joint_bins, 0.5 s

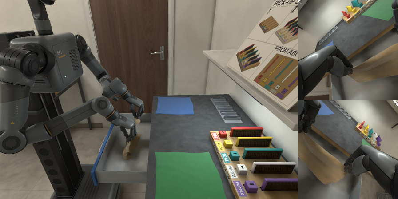R joints -15 27 -34 128 -9 -72 41, 420 -159 845, -1 0 -100, 100 0 -1, 0, tips 17 40 124, 24 53 125, 6 53 125, -13 47 121. L joints 15 30 -61 117 -6 -84 70, 443 28 846, -2 0 -100, -100 0 2, 0, tips 15 -36 125, 24 -49 124, 6 -50 126, -13 -48 121. Torso joints 704. Base. Camera 577 -812 1379, -6 89 -45, 100 4 -5

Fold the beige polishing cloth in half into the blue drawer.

128 128 128 126 127 130 128 0 128 128 128 128 128 128 128 128 128 128 128 128 128 129 127 127 128 130 129 0 128 128 128 128 128 128 128 128 128 128 128 128 164 128 128 128
